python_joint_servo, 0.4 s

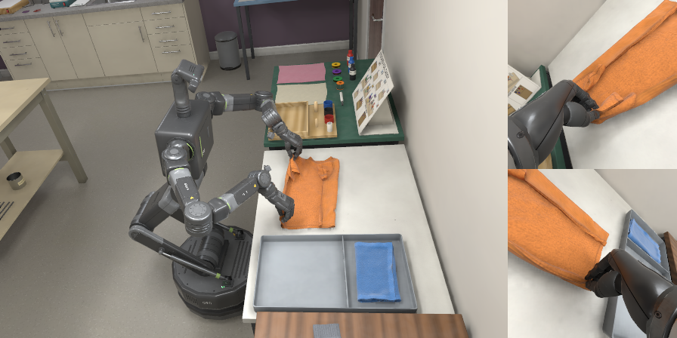R joints 86 62 -89 121 55 -72 65, 454 -237 53, -15 0 -99, 99 0 -15, 0, tips 14 40 125, 22 50 126, 4 49 125, -13 47 122, -27 49 109. L joints 72 40 -67 121 47 -93 67, 461 115 89, -9 0 -100, -99 7 9, 0, tips 15 -41 125, 21 -53 126, 4 -49 126, -12 -47 121, -28 -49 109. Torso joints 226. Base. Camera 712 -1492 1305, -21 76 -61, 98 17 -13
right.servo_j([1.493, 1.079, -1.560, 2.117, 0.966, -1.252, 1.136])
right.gripper.move(0.000)
right.move_thumb(0.014, 0.040, 0.125)
right.move_index(0.022, 0.050, 0.126)
right.move_middle(0.004, 0.049, 0.125)
right.move_ring(-0.013, 0.047, 0.122)
right.move_little(-0.027, 0.049, 0.109)
left.servo_j([1.250, 0.690, -1.172, 2.113, 0.816, -1.630, 1.172])
left.gripper.move(0.000)
left.move_thumb(0.015, -0.041, 0.125)
left.move_index(0.021, -0.053, 0.126)
left.move_middle(0.004, -0.049, 0.126)
left.move_ring(-0.012, -0.047, 0.121)
left.move_little(-0.028, -0.049, 0.109)
torso.move(0.226)
base.move(0.000, 0.000, 0.000)

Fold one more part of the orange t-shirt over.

right.servo_j([1.508, 1.049, -1.548, 2.059, 1.025, -1.264, 1.092])
right.move_thumb(0.020, 0.075, 0.106)
right.move_index(0.018, 0.028, 0.115)
right.move_middle(0.005, 0.040, 0.120)
right.move_ring(-0.013, 0.048, 0.122)
left.servo_j([1.270, 0.675, -1.159, 2.071, 0.843, -1.655, 1.169])
left.gripper.move(0.001)
left.move_thumb(0.020, -0.078, 0.105)
left.move_index(0.019, -0.032, 0.116)
left.move_middle(0.005, -0.038, 0.120)
left.move_ring(-0.012, -0.048, 0.121)
left.move_little(-0.027, -0.049, 0.109)
